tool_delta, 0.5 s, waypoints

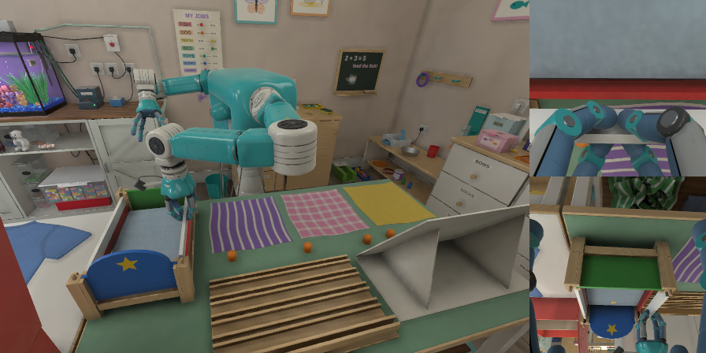R -410 321 852, 17 83 -53, 85 -40 -35, 126, tips 0 -73 123, 72 0 123, 0 72 123, -72 0 123. L -207 423 518, 5 100 -1, -84 5 54, 7, tips 0 9 122, 10 0 123, 0 -11 123, -11 0 122. Base. Camera 546, 1 50 87, 100 -3 0

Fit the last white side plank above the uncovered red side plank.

R500500500 L500501512500500500493t500472478i457498446m500543444r542498449
